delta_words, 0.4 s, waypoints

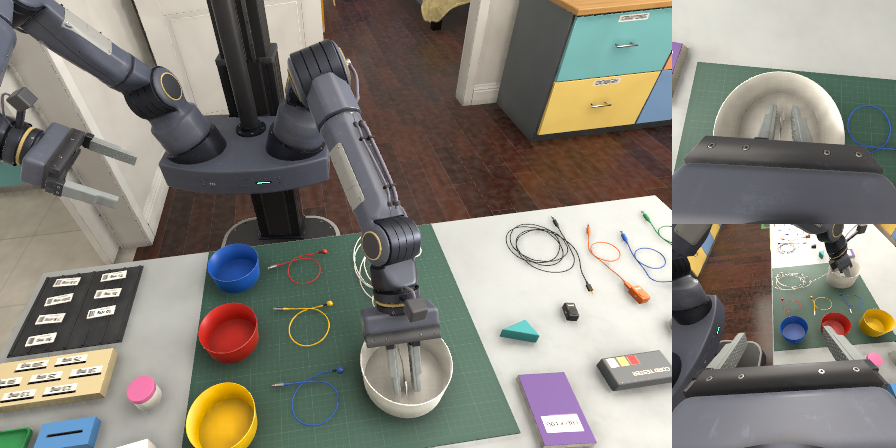R -385 395 546, 82 56 9, 11 -1 -99, 110. L 75 617 284, 8 79 -61, -99 0 -12, 20. Camera 647, -4 69 72, 100 5 0

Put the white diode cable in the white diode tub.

R right 0 tipaway 0 L left 1 up 7 away 2 tipaway 0
